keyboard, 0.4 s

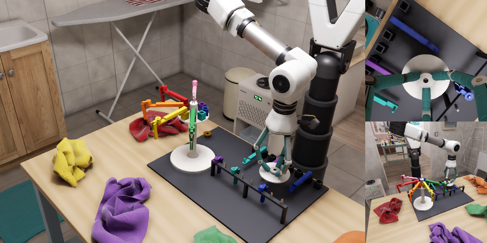R 263 715 860, 1 100 1, -69 1 -72, 21, tips 0 -18 198, 15 9 198, -14 8 198. Base. Camera 803, 0 54 84, 100 0 0

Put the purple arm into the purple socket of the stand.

> d1 f33 s1 x15
